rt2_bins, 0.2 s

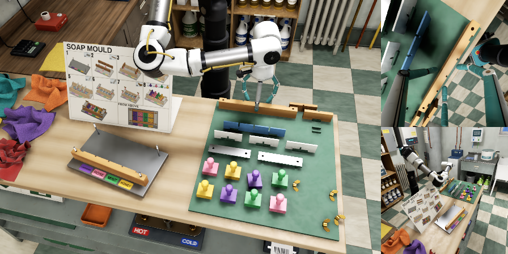R 409 -183 50, 0 0 -100, -57 82 0, 62, tips 0 -27 199, 37 22 200, -37 22 200. Base. Camera 899 -878 914, -51 39 -76, 66 75 -6

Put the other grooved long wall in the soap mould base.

0 128 128 126 128 128 128 164 128 128 128 128 128 128 128 128 128 128 128 128
